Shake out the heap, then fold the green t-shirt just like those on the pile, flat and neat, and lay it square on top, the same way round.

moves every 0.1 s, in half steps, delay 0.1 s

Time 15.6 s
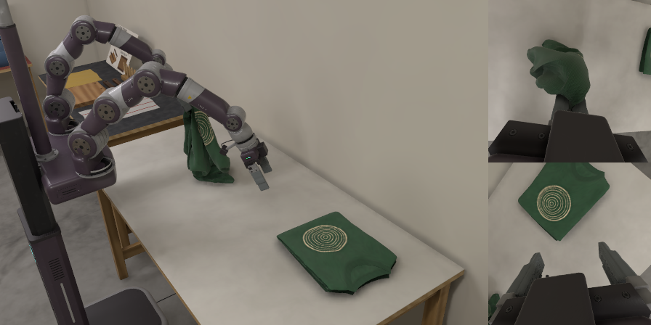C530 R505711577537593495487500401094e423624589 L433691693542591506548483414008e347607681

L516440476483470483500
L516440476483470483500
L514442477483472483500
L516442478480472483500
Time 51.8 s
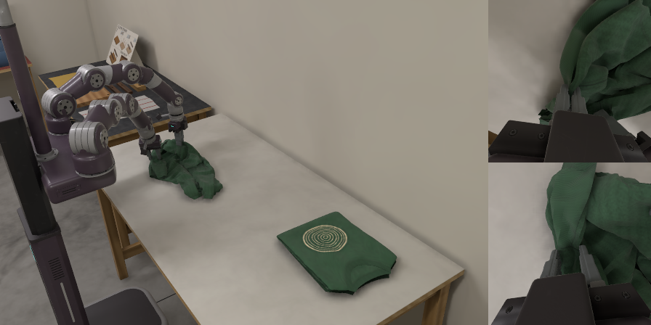C530 R376780748501594534600497506033e370680676 L406769762500600500462500407007e368665728

R499498498500500500490
hold
R500498497500500500497
hold
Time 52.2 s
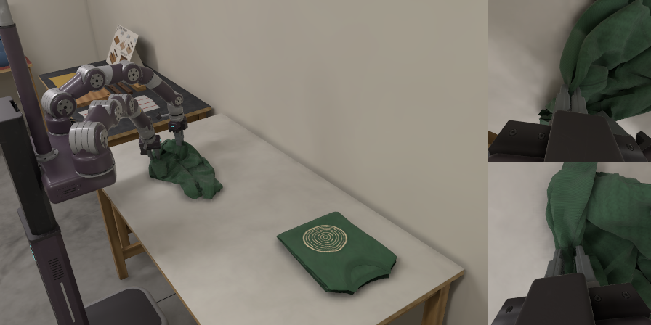C530 R376780748501594534600497506020e370680676 L406769762500600500462500407007e368665728

R500498497500500500490
hold
hold
hold
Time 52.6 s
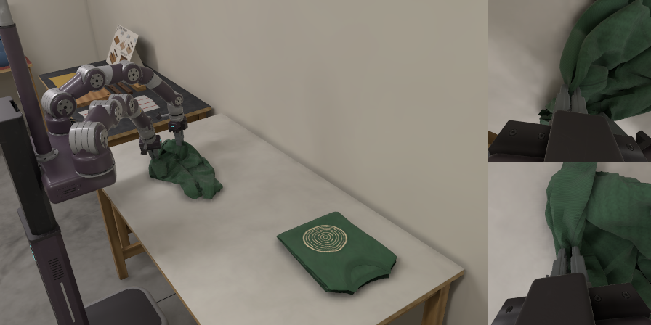C530 R376780748501594534600497506010e370680676 L406769762500600500462500407007e368665728

R499496498502500499495
R500496497502500499495
R499498496500500500500
hold
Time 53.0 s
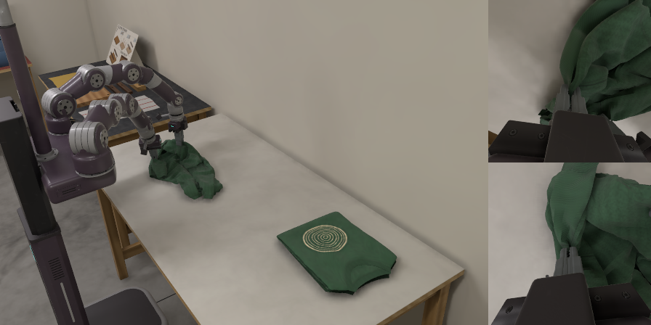C530 R376780748502594534600496506003e370680676 L406769762500600500462500407007e368665728

hold
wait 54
R496482490498506501500 L500496494
R493468480495510504500 L502492493
R490462474497512505500 L502490493
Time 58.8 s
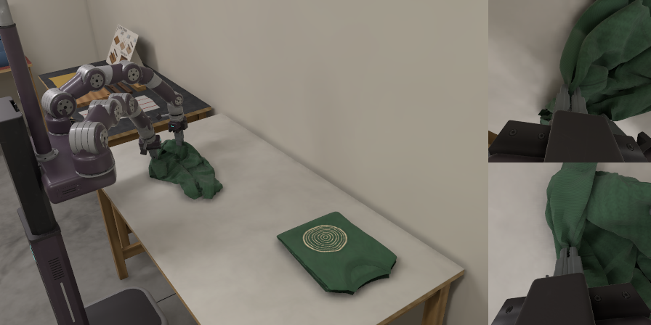C530 R375778747502594534600497503003e369675676 L407769762500600500462500407007e368664727

R490464474497514505500 L503490492500498500500
R490470474494518505500 L505490490500490497500
R490476474492524507500 L509488489502480493500
R489480472492526507500 L511486488503474492500
